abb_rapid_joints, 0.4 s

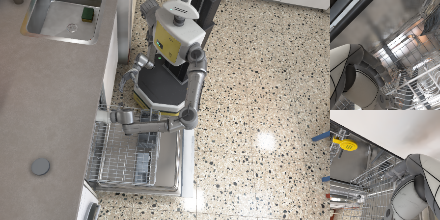R joints -21 9 -50 128 -38 -41 136, 420 4 209, 55 83 -10, 74 -54 -40, 104, tips 9 -10 133, 25 112 135, 6 113 135, -11 113 131. L joints 73 58 -83 84 -54 -6 146, 788 99 385, 53 -41 -75, -60 45 -67, 24, tips 15 -31 134, 25 -71 136, 7 -71 135, -11 -71 131. Torso joints 373. Camera 978 668 1769, -37 -22 -90, -74 66 14
T_ROB_R: MoveAbsJ [-20.6,9.4,-49.8,128.3,-38.4,-41.4,135.9], vmax, fine, tool0;
T_ROB_R: g_MoveTo 103.7;
T_ROB_R: Set_thumb [8.8,-10.0,133.1];
T_ROB_R: Set_index [24.9,112.4,134.9];
T_ROB_R: Set_middle [6.5,112.8,135.3];
T_ROB_R: Set_ring [-11.4,113.2,131.3];
T_ROB_L: MoveAbsJ [73.4,57.6,-82.6,84.2,-53.7,-6.4,145.5], vmax, fine, tool0;
T_ROB_L: g_MoveTo 24.0;
T_ROB_L: Set_thumb [15.2,-30.6,134.4];
T_ROB_L: Set_index [24.6,-70.7,135.8];
T_ROB_L: Set_middle [6.6,-70.9,135.4];
T_ROB_L: Set_ring [-11.2,-71.1,130.9];
Set_torso [373.0];

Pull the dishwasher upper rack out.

T_ROB_R: MoveAbsJ [-20.6,9.4,-49.8,128.4,-38.4,-41.4,135.8], vmax, fine, tool0;
T_ROB_R: Set_index [24.9,112.2,134.9];
T_ROB_R: Set_middle [6.5,112.7,135.4];
T_ROB_R: Set_ring [-11.4,113.0,131.4];
T_ROB_L: MoveAbsJ [70.0,52.4,-78.8,78.9,-52.9,-5.4,140.9], vmax, fine, tool0;
T_ROB_L: g_MoveTo 24.5;
T_ROB_L: Set_thumb [15.4,-30.4,134.1];
T_ROB_L: Set_middle [5.8,-71.1,134.6];
T_ROB_L: Set_ring [-11.5,-71.8,131.0];
